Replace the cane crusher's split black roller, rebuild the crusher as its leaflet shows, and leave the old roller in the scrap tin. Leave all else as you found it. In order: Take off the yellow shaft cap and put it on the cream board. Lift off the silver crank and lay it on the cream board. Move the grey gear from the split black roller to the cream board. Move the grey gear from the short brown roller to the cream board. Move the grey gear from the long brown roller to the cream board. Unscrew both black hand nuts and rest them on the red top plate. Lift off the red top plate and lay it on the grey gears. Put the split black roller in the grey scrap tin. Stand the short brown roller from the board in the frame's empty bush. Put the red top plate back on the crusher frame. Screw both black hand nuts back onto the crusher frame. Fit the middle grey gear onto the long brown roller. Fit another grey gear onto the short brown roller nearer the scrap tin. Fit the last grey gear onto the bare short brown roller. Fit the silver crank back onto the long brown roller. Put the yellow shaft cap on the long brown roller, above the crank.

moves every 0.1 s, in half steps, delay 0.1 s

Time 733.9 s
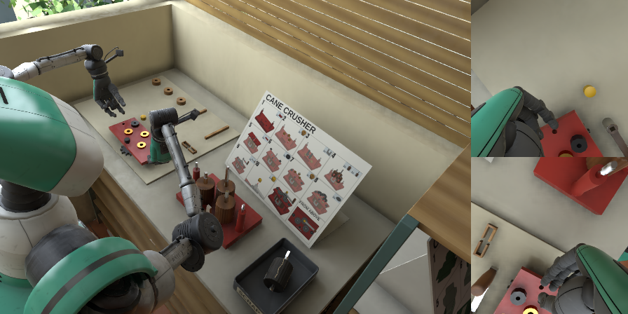C543 R455688458455557569534582454008t515535624i521558625m504559625r488559621l472561610e493671365 L411688509562557446540418459045t507516621i521442625m505470579r487441622l484471575e349634449

Rt496468500m501478485l507480492 Lm500496494l499498494
Rt493459499m500479484l508481490 Lm500496495l499498494
Rt495468497m500484482l507485488 Lm500497497l499498494
Rt496479495m501490485l505490489 Ll499498495
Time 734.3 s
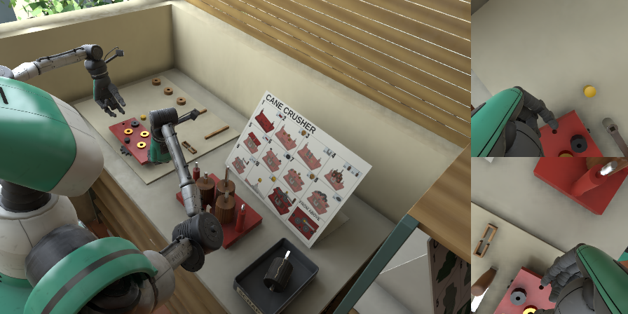C543 R455688458455557569534582454033t509499625i521558625m505535608r488559621l480540600e493671365 L411688509562557446540418459048t507516621i521442625m505464570r487441622l482468566e349634449

Rt498491497m501495488l502493491
Rm500499491l501496492
Rt500499500m500501492l501498493
Rm500501492l501499493
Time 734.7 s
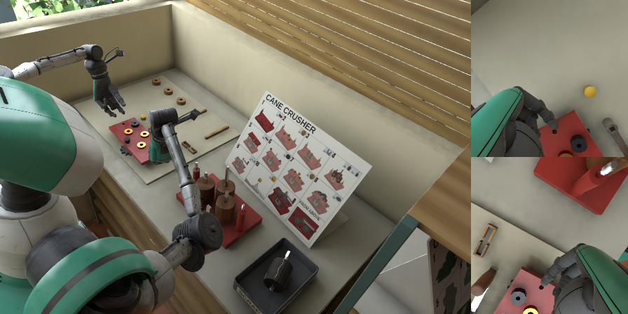C543 R455688458455557569534582454042t507485621i521558625m506527592r488559621l483531588e493671365 L411688509562557446540418459048t507516621i521442625m505463569r487441622l481467562e349634449

Rm500502492l500499493
Rm500502492l500500493
Rm500503493l499500493
Rm500503493l499501494
